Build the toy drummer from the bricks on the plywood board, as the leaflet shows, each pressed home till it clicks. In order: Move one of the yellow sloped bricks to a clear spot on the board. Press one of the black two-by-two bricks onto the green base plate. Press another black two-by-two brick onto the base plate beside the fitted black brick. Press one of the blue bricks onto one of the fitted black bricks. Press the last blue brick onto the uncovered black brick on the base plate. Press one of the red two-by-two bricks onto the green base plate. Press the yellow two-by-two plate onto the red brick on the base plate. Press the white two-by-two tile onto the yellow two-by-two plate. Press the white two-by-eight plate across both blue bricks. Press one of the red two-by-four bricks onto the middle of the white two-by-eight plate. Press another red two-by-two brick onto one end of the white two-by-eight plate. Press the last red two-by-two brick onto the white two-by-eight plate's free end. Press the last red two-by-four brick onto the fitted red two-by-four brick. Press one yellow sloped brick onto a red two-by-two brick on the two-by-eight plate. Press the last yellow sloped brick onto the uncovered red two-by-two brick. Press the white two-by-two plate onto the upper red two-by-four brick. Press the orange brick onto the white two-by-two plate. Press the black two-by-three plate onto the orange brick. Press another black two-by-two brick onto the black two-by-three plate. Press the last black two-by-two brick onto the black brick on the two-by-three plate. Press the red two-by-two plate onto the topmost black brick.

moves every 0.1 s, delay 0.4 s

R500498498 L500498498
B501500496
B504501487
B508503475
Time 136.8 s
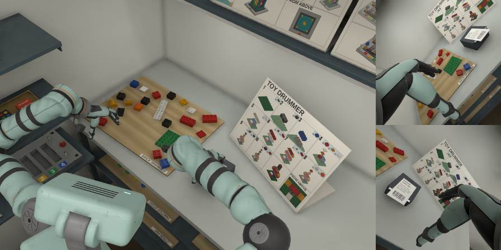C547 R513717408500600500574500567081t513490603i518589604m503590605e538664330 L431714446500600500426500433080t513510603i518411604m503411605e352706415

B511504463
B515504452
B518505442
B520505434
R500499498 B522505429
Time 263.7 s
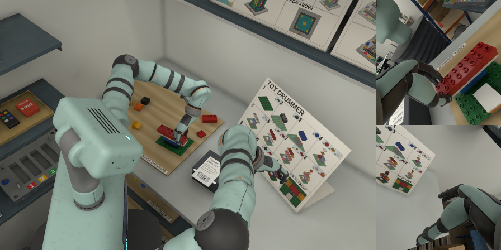C547 R551703392500600500599500511081t513490603i518589604m503590605e513639317 L493765482500600500556500583030t513483605i519441605m504440605e444688494

L500480500500503500500t500502500i499497500m500497500
L501470503500507500500
L504475506500512500500
L506485508500517500500
L507493509500519500500
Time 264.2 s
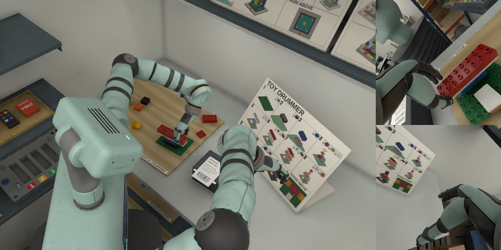C547 R551703392500600500599500511081t513490603i518589604m503590605e513639317 L493762482500600500556500583039t513487605i518435605m504435605e444687494

L507497510500519500500
L507500510501518500500
L507502509501518500500
L507502509501519500500
L506503510501519500500
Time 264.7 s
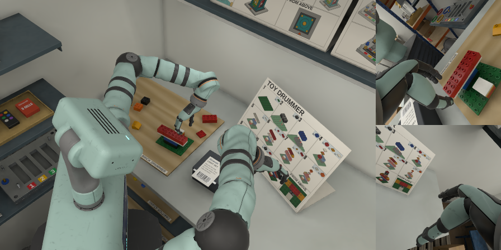C547 R551703392500600500599500511081t513490603i518589604m503590605e513639317 L496753487500600500577500564042t513488605i518433605m504433605e447686493

L506504510500519500500
L507504510500519500500
L507503510501518499500
L506503509501518499500
L506504509501519500500
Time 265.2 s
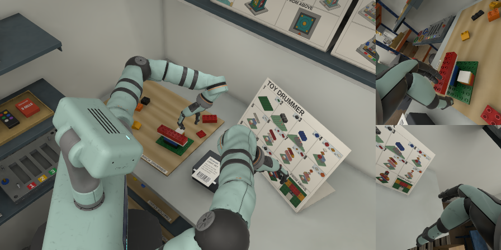C547 R551703391500600500599500511081t513490603i518589604m503590605e513639317 L500755493500600500594500533042t513488605i518433605m504433605e455689493

L507504510501519500500
L507503510500519499500
L507503509500519499500
L506503509501518500500
L506503510501518500500
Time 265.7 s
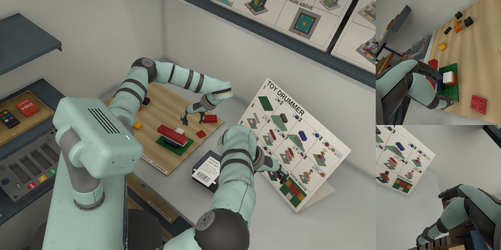C547 R551703392500600500599500511081t513490603i518589604m503590605e513639317 L504758499500600500600500498042t513488605i518433605m504433605e460690492

L507503510500519500500
L507503510500519499500
L506504509501518499500
L506503509501518499500
L507503510500519500500
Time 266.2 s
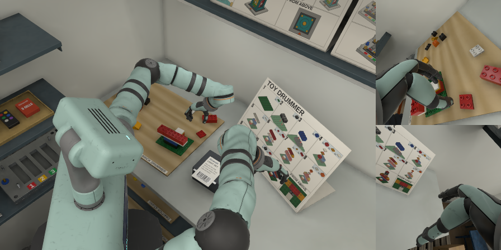C547 R551703392500600500599500511081t513490603i518589604m503590605e513639317 L508761505500600499593500463042t513488605i518433605m504433605e462690492

L507503510500519500500
L507504509501518499500
L506503510501519499500
L506503510500519499500
L507503510500518499500
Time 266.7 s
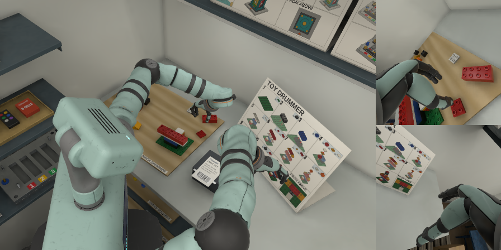C547 R551703392500600500599500511081t513490603i518589604m503590605e513639317 L513764512499600499574500433042t513488605i518433605m504433605e462691492

L507503510501518500500
L507503510501519500500
L506503510500519499500
L506503510500518499500
L507503509500518499500
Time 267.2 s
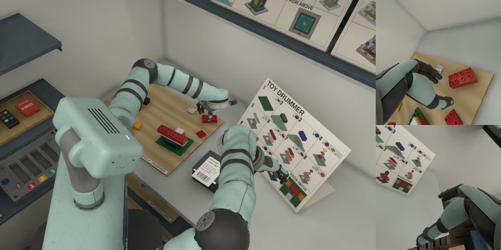C547 R551703392500600500599500511081t513490603i518589604m503590605e513639317 L517767518500600499546500411042t513488605i518433605m504433605e460691492

L506502508500517499500
L503500505500511499500
hold
hold
hold
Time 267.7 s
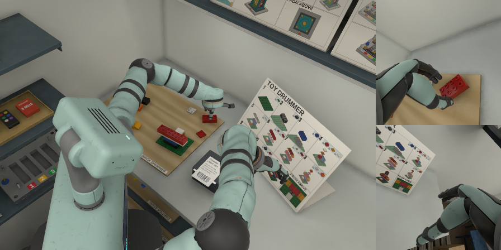C547 R551703392500600500599500511081t513490603i518589604m503590605e513639317 L521770523500600499512499401042t513488605i518433605m504433605e458691493

L500507499
L500515499t500496500i500503500m500503500
L499515499t500494500i500505500m500505500
L499511499501501500500
L498505499t500495500i500505500m500505500
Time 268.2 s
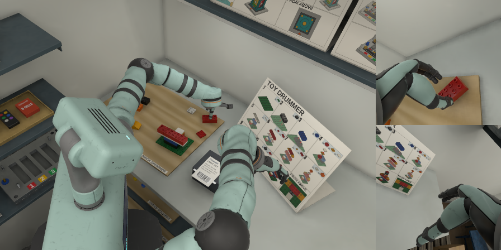C547 R551703391500600500599500511081t513490603i518589604m503590605e513639317 L522771525500600499506499400042t513488605i518433605m504433605e457691493

L499500498500500500500t500495500i500505500m499505500
Li500505500m499505500
Lt499500500i500502500m499500500
L499498499t500489498i500506499m500502499
Lt501478494i500512497m501506498
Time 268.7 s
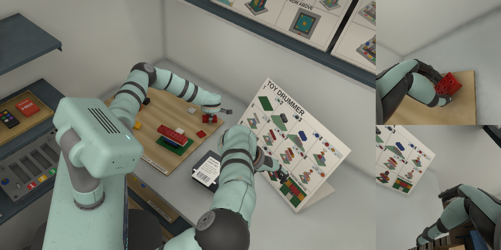C547 R551703392500600500599500511081t513490603i518589604m503590605e513639317 L521777525500600500505500400031t513482605i518439605m504439605e458695493

L498497499500499500500t503471489i499517494m501509496
L496491496500494500500t503473490m501510497
L493485493500488500500t503472490i499519494m500512497
L490486491500484500500
L489489490500482500500m500511496
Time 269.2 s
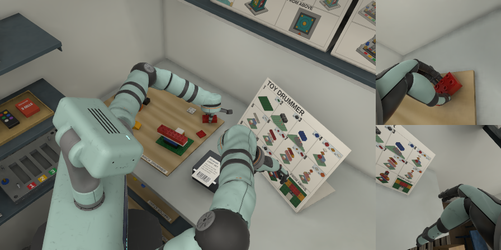C547 R551703392500600500599500511081t513490603i518589604m503590605e513639317 L522777525500600500506500400026t513480605i518441605m503440605e459695492

L489491490500482500500
L489492490500482501500
L489492490500481501500
L489492489500481500500
L488491489500481500500
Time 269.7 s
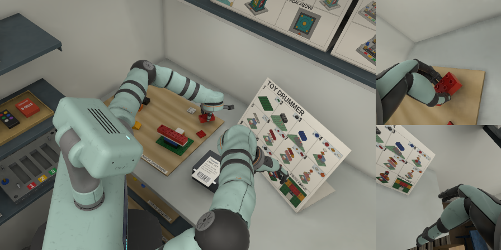C547 R551703391500600500599500511081t513490603i518589604m503590605e513639317 L517772521500600500531500405025t513480605i518442605m503441605e459693492

L488491490500481501500
L489491490500481501500
L489492490500481500500
L489492490500481500500
L489492490500481500500
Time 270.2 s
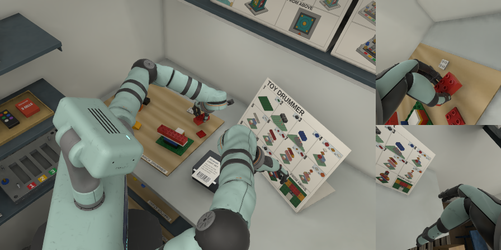C547 R551703392500600500599500511081t513490603i518589604m503590605e513639317 L512768516500600500563500422025t513480605i518442605m503441605e460691492

L489491490500482500500
L489491489499482501500
L489491490499481501500
L488492490500481500500
L488492490500481500500
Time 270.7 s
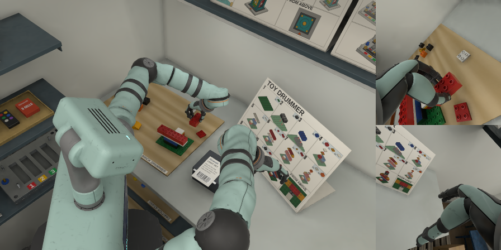C547 R551703392500600500599500511081t513490603i518589604m503590605e513639317 L506765510501600500586500449025t513480605i518442605m503441605e460690492

L489492490500482500500
L488492490500481501500
L488491490499481500500
L489491489499481500500
L489492489500482500500
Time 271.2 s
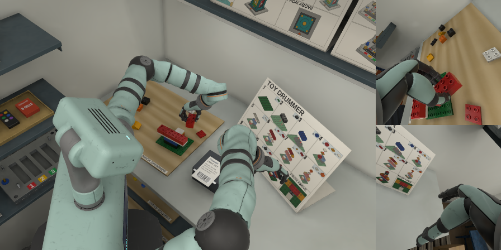C547 R551703392500600500599500511081t513490603i518589604m503590605e513639317 L501761505501600500599500483025t513480605i518442605m503441605e458688492

L488492490500482500500
L488491490499481500500
L489491490499481500500
L489492490500481501500
L488492489500481501500
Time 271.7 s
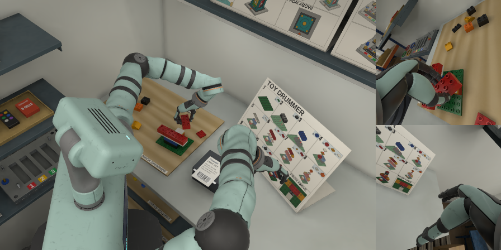C547 R551703392500600500599500511081t513490603i518589604m503590605e513639317 L495757500501600501598499518025t513480605i518442605m503441605e453686493

L488492490500482500500
L489492490499482500500
L489492489499481500500
L488495489500481500500
L488500490500482500500
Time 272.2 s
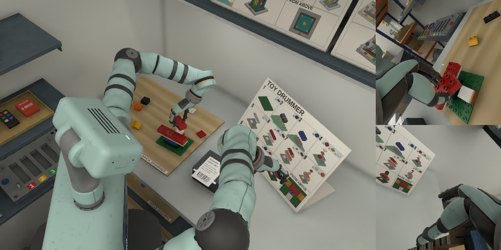C547 R551703392500600500599500511081t513490603i518589604m503590605e513639317 L489754495500600501585500552025t513480605i518442605m503441605e447681493

L491510492499485500500
L493517494499489499500
L496512496500494499500
L498503498
hold
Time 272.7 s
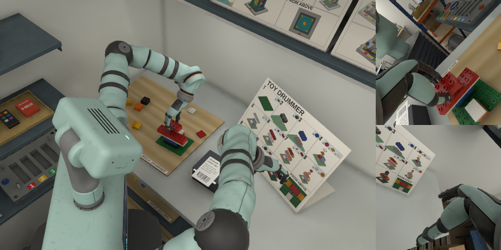C547 R551703391500600500599500511081t513490603i518589604m503590605e513639317 L484753490500600501562500578025t513480605i518442605m503441605e441673491

hold
L499499499
L499501500500500500500
L499503500
L499503499
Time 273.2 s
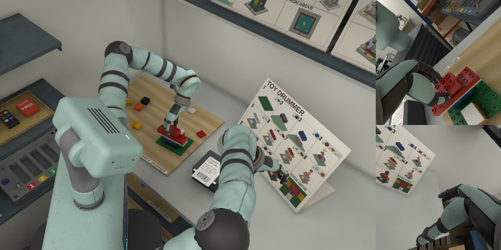C547 R551703392500600500599500511081t513490603i518589604m503590605e513639317 L483758489500600500556500583025t513480605i518442605m503441605e440673491

L499503499
L499504499
L499506499
L499508499
L499510499
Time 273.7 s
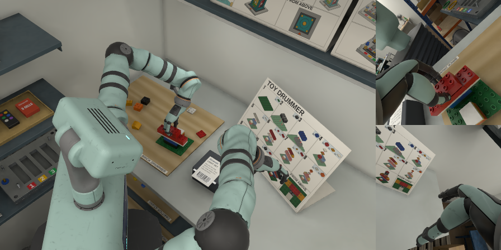C547 R551703392500600500599500511081t513490603i518589604m503590605e513639317 L483759489500600500556500583025t513480605i518442605m503441605e441674491

L499510500
L499509500
hold
hold
hold
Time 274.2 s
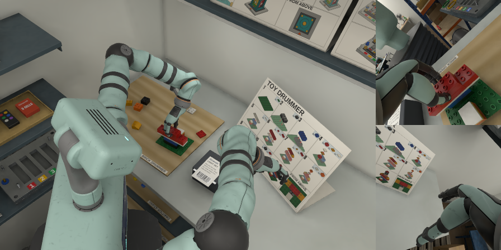C547 R551703391500600500599500511081t513490603i518589604m503590605e513639318 L483761489500600500556500583025t513480605i518442605m503442604e441675492

L499502500
L499497500t502478493i500513496m500507499
L499497499t500492498i500505499m500503499
L499497499t500501500i500500499m500500499
Lt500501500i500499500m500499499
Lt500501500i500498500m500498500
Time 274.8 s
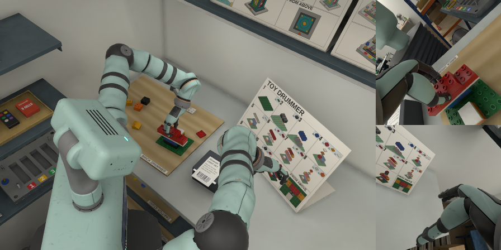C547 R551703391500600500599500511081t513490603i518589604m503590605e513640318 L483761489500600500556500583025t513480605i518442605m503442604e441676492

L499497498t500502500i500498500m500498500
L499497499t500506499i500494500m500495500
L499495499t500507499m500494500
L499492499t500503500i500497501m500497501
L497482501500501500500t500502500i500498500m500497501
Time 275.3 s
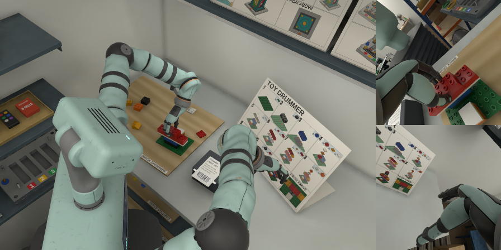C547 R551703392500600500599500511081t513490603i518589604m503590605e513639317 L483760489500600500556500583030t513483605i518440605m503440604e441675491

L493473506500503500500
L483480518500508500500t500499500
L473493529500514500500i500499500
L469502535500516500500
L468507537500517501500
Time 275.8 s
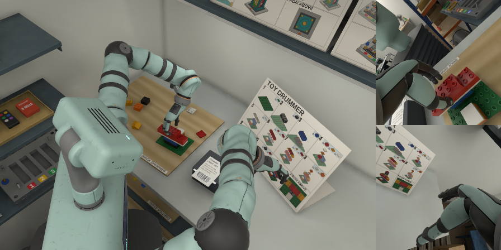C547 R551703392500600500599500511081t513490603i518589604m503590605e513639317 L482756489500600500557500582041t513489604i518435606m503435605e440672491

L468509537501517501500
L467509536501517500500
L467508536501518500500
L467508536501518500500
L467509536501517500500
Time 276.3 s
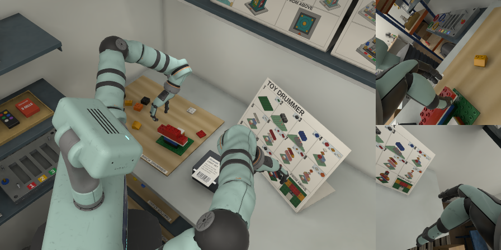C547 R551703392500600500599500511081t513490603i518589604m503590605e513639317 L469753505500600499575500567041t513488604i518434605m503433605e438667489

L467509537501517500500
L467509537501518501500
L467508537501517501500
L468509536502517500500
L469511534502517500500
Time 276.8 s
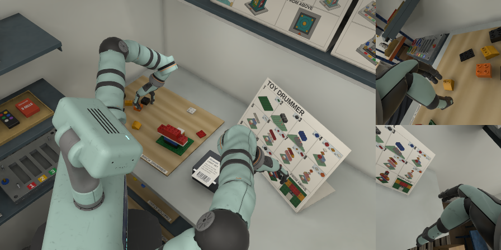C547 R551703391500600500599500511081t513490603i518589604m503590605e513639317 L452758525501600499592500540041t513488604i518434605m503433605e437669489

L475518526501513500500
L484523517501508500500
L491516508501504500500
L497506501
hold
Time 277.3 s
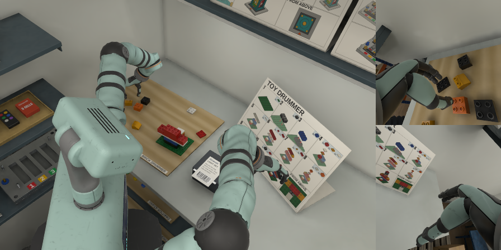C547 R551703392500600500599500511081t513490603i518589604m503590605e513639317 L434764545500600499600500509041t513488604i518434605m503433605e437675491

L499498498
hold
hold
L499508499
L499515499t500497500i500503500m500503500
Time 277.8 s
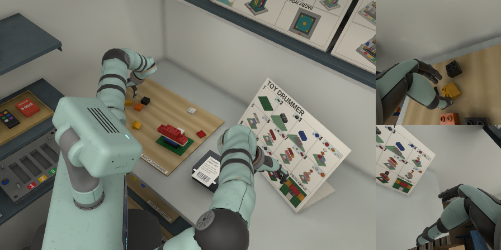C547 R551703392500600500599500511081t513490603i518589604m503590605e513639317 L430771550500600499600500501041t513488604i518434605m503433605e437682493

L499515499t500495500i500505500m500505500
L499511499501500500500
L499506499t500496500i500505500m500505500
Lt500496500i500505500m500505500
Li500505500m500505500
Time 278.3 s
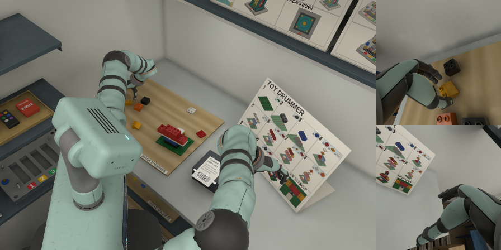C547 R551703392500600500599500511081t513490603i518589604m503590605e513639317 L430775550500600499600500501041t513487604i518434605m503434605e437685493

Lt500501500i500502500m500505500
Lt500495499i500502499m500501499
Lt501486497i500507498m500503499
L500496498t502477494i499512497m500505498
L500485497500499500500t502477493i499513496
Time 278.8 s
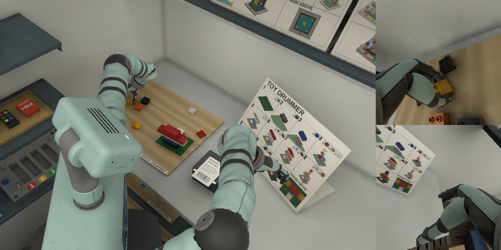C547 R551703391500600500599500511081t513490603i518589604m503590605e513639317 L430778550500600500600500501029t513483605i518441605m503441605e437688494

L502473494500498500500t502478493i499515496m501508497
L509467485500493500500m501509497
L517468474500487500500
L522476467500484500500
L524484465499483500500
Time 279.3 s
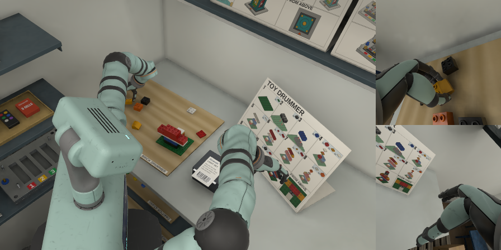C547 R551703392500600499599500511081t513490603i518589604m503590605e513639317 L430775549500600500600500502026t513480604i517441605m503441605e437686493

L525489465499482500500
L525490464499482500500
L525490464499482499500
L525490464499482499500
L525489463499481500500
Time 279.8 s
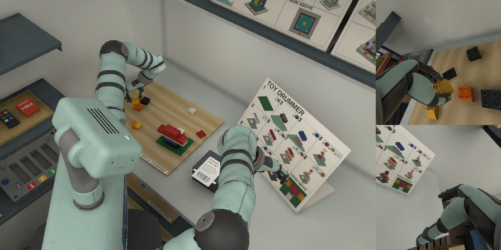C547 R551703391500600500599500511081t513490603i518589604m503590605e513639317 L441762535500600501596500527026t513480604i517442605m504442605e437672490

L525489463499481500500
L525490463499482500500
L525490464499482500500
L525490464499482499500
L524492466499483499500
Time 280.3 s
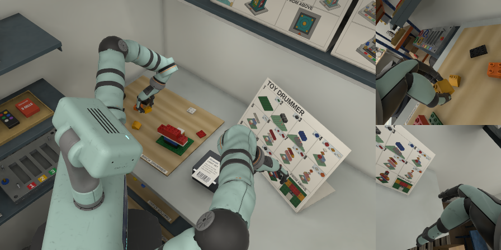C547 R551703392500600500599500511081t513490603i518589604m503590605e513639317 L456757516500600501582500558026t513480604i517442605m504442605e437667489

L517504475499487500500
L509515485499493500500
L503512493499497499500
Lt501478493
L499499498
